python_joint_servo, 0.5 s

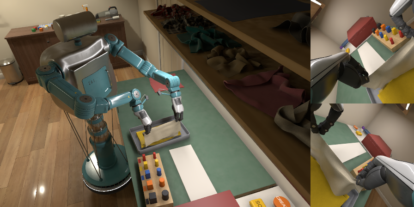R joints 84 13 -103 90 44 -88 112, 515 -53 148, 0 0 -100, 90 -44 0, 0, tips 15 39 124, 22 49 125, 5 48 125. L joints 57 14 -40 64 46 -65 -11, 624 106 160, 0 0 -100, -79 61 0, 0, tips 16 -35 124, 22 -49 125, 5 -46 124. Torso joints 366. Base. Camera 1082 -772 1033, -45 66 -60, 85 53 -6
right.servo_j([1.460, 0.218, -1.799, 1.574, 0.761, -1.530, 1.953])
right.gripper.move(0.000)
right.move_thumb(0.015, 0.039, 0.124)
right.move_index(0.022, 0.049, 0.125)
right.move_middle(0.005, 0.048, 0.125)
left.servo_j([0.993, 0.244, -0.699, 1.124, 0.805, -1.140, -0.188])
left.gripper.move(0.000)
left.move_thumb(0.016, -0.035, 0.124)
left.move_index(0.022, -0.049, 0.125)
left.move_middle(0.005, -0.046, 0.124)
torso.move(0.366)
base.move(0.000, 0.000, 0.000)

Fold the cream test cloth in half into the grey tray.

right.servo_j([1.449, 0.191, -1.826, 1.586, 0.754, -1.540, 2.002])
right.move_thumb(0.018, 0.065, 0.112)
right.move_index(0.019, 0.030, 0.116)
right.move_middle(0.005, 0.040, 0.120)
left.servo_j([0.947, 0.279, -0.695, 1.185, 0.802, -1.136, -0.178])
left.move_thumb(0.018, -0.060, 0.114)
left.move_index(0.019, -0.031, 0.116)
left.move_middle(0.005, -0.038, 0.120)
